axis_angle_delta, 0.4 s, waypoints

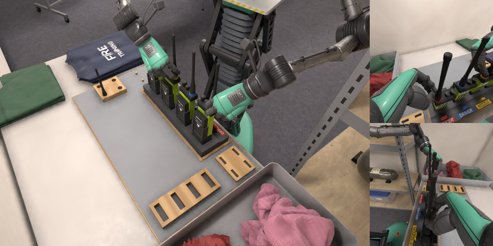R 394 -6 227, -46 21 -86, 50 87 -5, 12, tips 16 32 124, 24 59 125, 6 59 125, -10 40 65, -22 39 58. L 445 192 226, -19 -48 -86, -96 29 5, 0, tips 12 -44 120, 23 -52 123, 6 -54 124, -10 -43 56, -22 -42 51. Base. Camera 888 441 786, -48 -39 -79, -63 78 0

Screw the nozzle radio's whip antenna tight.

right position: -0.1 -0.1 0.1; rotation: -0.01 0.00 -1.00 12.3; gripper: 0.0; thumb: 0.2 2.1 -0.8; index: -0.2 -0.9 -0.4; middle: -0.1 -1.0 -0.5; ring: 0.0 0.0 -0.4; little: 0.1 0.0 -0.3
left position: -0.1 -0.1 0.0; gripper: 0.1; thumb: 0.3 0.6 0.4; index: 0.1 -0.2 0.2; middle: 0.1 0.2 0.1; ring: 0.0 0.3 1.1; little: 0.1 0.3 0.9
base: 0.0 0.0 0.0
